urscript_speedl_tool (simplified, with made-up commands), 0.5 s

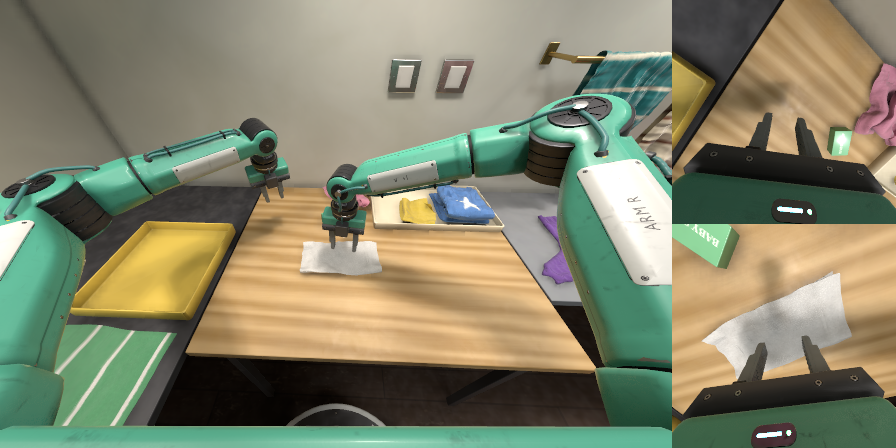R 23 496 434, 1 100 -4, 98 -2 -20, 52. L -197 426 581, -4 98 19, 90 -5 43, 35. Base. Head 0 43. Camera 1334, 0 69 73, 100 0 0

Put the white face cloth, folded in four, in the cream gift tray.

right: speedl(in_tool([-0.012, -0.021, 0.047, 0.02, 0.05, -0.39]), a=5)
right: rq_move(126)
left: speedl(in_tool([0.064, -0.016, 0.006, -0.19, 0.16, 0.56]), a=5)
left: rq_move(167)
set_base([0.000, 0.000, 0.000])
set_head([0.00, 0.00])
